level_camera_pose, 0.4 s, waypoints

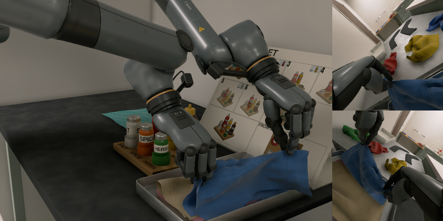R 60 316 640, 9 99 7, 59 1 -80, 0, tips 16 41 122, 24 54 123, 6 45 63, -14 43 56. L 230 260 663, 15 99 -5, -59 13 79, 0, tips 16 -39 123, 24 -53 124, 6 -45 63, -14 -43 56. Base. Camera 390, 0 28 96, 100 -1 0
R515579410509599507559501420000t500500500i500500500m500500500r500500500 L557565416515599495441513579000t500500500i500500500m500500500r500500500 B500500500

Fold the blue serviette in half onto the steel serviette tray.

R515579410508599507560501420000t503515494i499486494 L558565415515599494440513579000t502491497i499508497r500501500
